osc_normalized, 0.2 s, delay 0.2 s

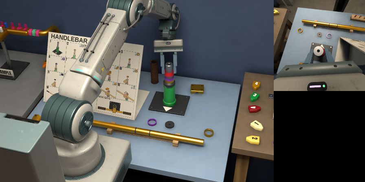R 604 -135 949, -51 -15 -85, -27 96 -1, 34. Base. Camera -603 -460 1860, 73 28 -63, 31 -95 -6

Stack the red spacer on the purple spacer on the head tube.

[0.000, 0.000, -0.012, 0.000, 0.000, 0.000, 0.54, 0.000, 0.000, 0.000]
